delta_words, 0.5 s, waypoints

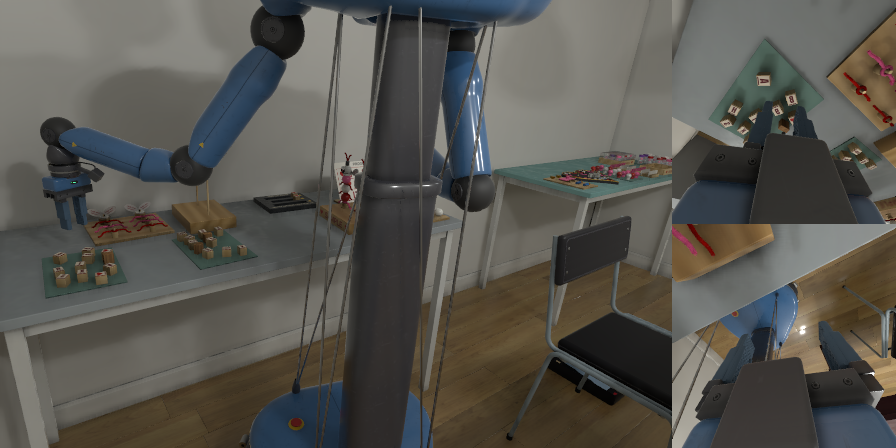R 232 419 1286, 0 100 0, 94 0 34, 94. L -642 407 1043, 1 100 0, 40 -1 92, 32. Base. Camera 512, 2 34 94, 100 -6 0

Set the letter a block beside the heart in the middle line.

R away 1 tipaway 0 L left 36 down 46 near 26 ccw 11 B500500500
